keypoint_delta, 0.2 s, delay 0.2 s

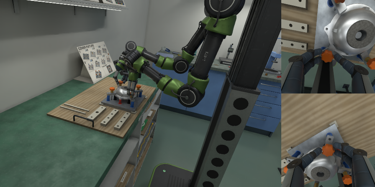R -84 447 1137, 0 100 1, 67 -1 74, 30, tips 0 -25 145, 12 22 146, -12 23 146. L 2 446 975, 0 100 -1, 22 1 98, 30, tips 0 24 145, 12 -23 146, -12 -23 146. Base. Camera 560, 5 41 91, 99 -12 0

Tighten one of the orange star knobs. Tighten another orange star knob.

R501499500537499491461500507t500504500i500498500m500497500 L499499500463501488536501514t500497500i500503500m500503500 B500500500
